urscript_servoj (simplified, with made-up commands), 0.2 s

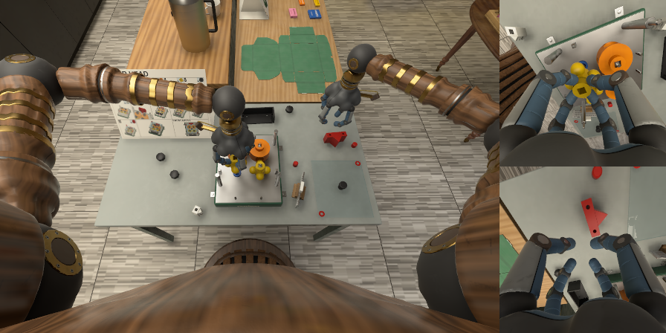R joints 56 72 -100 91 71 -81 -83, 697 -344 129, 0 0 -100, -53 85 0, 45, tips 0 -32 179, 33 0 178, 0 32 179, -33 0 179. L joints 35 79 -109 126 69 -82 -60, 475 52 179, 0 0 -100, 90 44 0, 29, tips 0 23 178, 25 0 177, 0 -25 178, -23 0 178. Torso joints 463. Base. Head 0 64. Camera 100 -1 886, 44 0 -90, 0 -100 0
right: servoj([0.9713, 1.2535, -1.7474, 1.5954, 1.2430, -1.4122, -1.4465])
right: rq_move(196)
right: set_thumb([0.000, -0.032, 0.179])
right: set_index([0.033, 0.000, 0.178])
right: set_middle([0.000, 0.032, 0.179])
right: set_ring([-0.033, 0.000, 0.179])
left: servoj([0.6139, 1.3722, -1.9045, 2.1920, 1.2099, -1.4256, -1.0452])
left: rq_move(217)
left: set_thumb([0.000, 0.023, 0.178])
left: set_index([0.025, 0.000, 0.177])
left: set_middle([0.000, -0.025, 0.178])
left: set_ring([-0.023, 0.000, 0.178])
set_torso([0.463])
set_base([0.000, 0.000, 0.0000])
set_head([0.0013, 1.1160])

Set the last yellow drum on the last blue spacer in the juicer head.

right: set_thumb([0.000, -0.033, 0.179])
right: set_ring([-0.032, 0.000, 0.179])
left: servoj([0.6122, 1.3647, -1.9225, 2.1824, 1.1927, -1.4135, -1.0459])
left: rq_move(236)
left: set_thumb([0.000, -0.001, 0.163])
left: set_index([-0.007, 0.000, 0.158])
left: set_middle([-0.001, 0.009, 0.156])
left: set_ring([0.008, 0.000, 0.159])
set_base([0.000, 0.000, -0.0002])
